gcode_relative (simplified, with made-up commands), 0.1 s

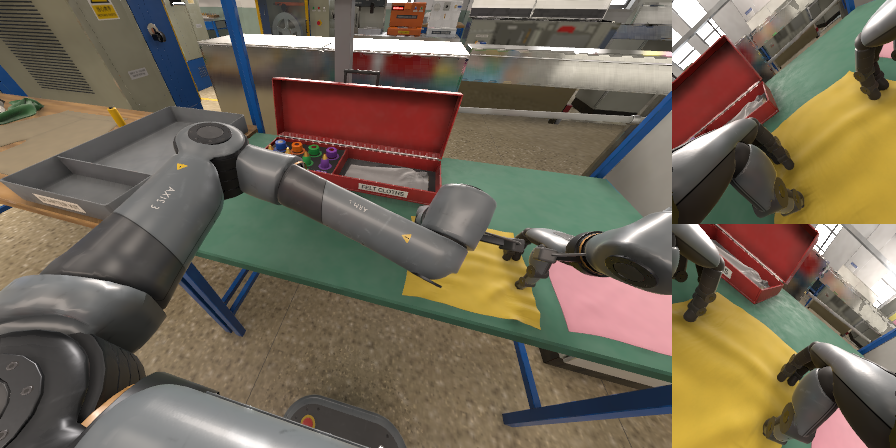R 477 -283 19, 2 1 -100, 100 -3 2, 55, tips 17 8 123, 26 76 127, 6 82 127, -13 40 67. L 489 -104 20, 3 -1 -100, -100 1 -3, 39, tips 17 -12 124, 24 -55 125, 6 -79 129, -13 -41 62. Base. Head 14 46. Camera 127 20 418, 68 17 -72, 25 -97 0

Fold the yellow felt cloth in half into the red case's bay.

T1 G91 G1 X0.0 Y0.0 Z0.0 A0.0 B0.0 C0.0 S36.1
T1 M100 (index) -0.2 -3.2 -0.7
T1 M100 (middle) 0.0 -0.9 0.5
T2 G91 G1 X0.0 Y0.0 Z0.0 A0.0 B0.0 C0.0 S23.8
T2 M100 (middle) 0.0 1.1 -0.9
